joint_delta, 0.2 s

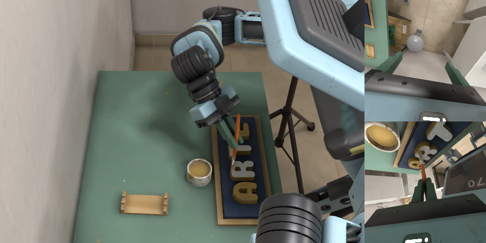R joints 108 29 -67 110 -61 82 127, 367 -4 133, -51 51 -69, -72 -70 1, 9. L joints 35 123 19 94 125 -105 14, 395 477 330, 0 0 -100, 0 100 0, 110. Torso joints 299. Base. Camera 525 749 1016, -3 -68 -73, -100 2 2

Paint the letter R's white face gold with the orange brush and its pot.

R498510503515500496503491 B500500500
